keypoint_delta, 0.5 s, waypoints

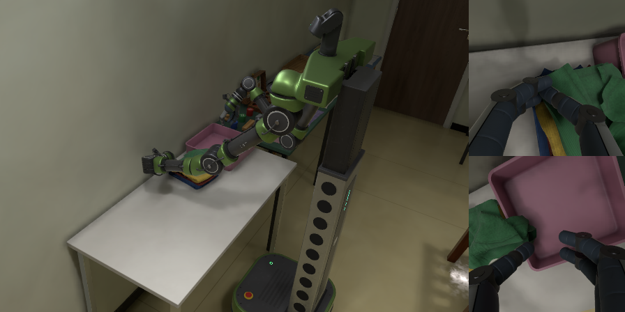R 45 1102 1970, -19 97 11, 74 7 67, 30, tips 0 -24 145, 12 23 146, -12 23 146. L -228 1265 1774, 7 76 65, 68 -51 52, 0, tips 0 0 144, 12 -2 147, -12 -13 145. Base. Camera 1328, 4 55 83, 100 -8 0

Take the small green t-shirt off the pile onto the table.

Rt500500500i500500500m500500500 L503482500497503499497503498t500492496i500511495m500503499 B500500500
